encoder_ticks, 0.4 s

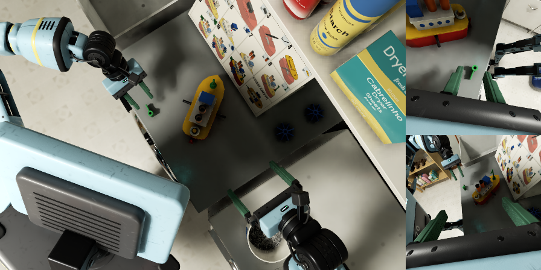R joints 101 43 -30 108 -67 89 -6, 458 -144 317, 5 80 -60, 97 -18 -16, 110. L joints 142 73 -114 124 -57 61 -53, 398 227 104, -5 -60 -80, -100 6 1, 41. Torso joints 380. Base. Camera 405 -33 1069, 5 6 -100, 73 -69 0
3201,2535,1707,3280,1287,3064,1984,110,3661,2883,751,3462,1403,2737,1444,41,380,0,0,2048

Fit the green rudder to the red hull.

3202,2535,1707,3281,1287,3064,1984,110,3616,2859,753,3427,1424,2767,1314,41,380,0,0,2048
